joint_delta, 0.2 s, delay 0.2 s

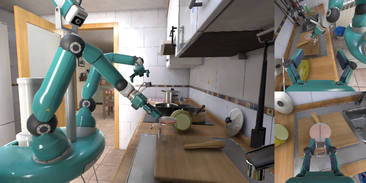R joints -41 27 119 -91 52 117, 523 -27 1066, 79 -16 -60, -21 -98 -1, 31. L joints 17 2 90 38 91 57, 409 216 1235, 13 -83 -54, -94 7 -33, 96. Torso joints 537. Camera 530 -739 1247, -14 99 -10, 99 14 0

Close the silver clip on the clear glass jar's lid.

R500504507487502518550
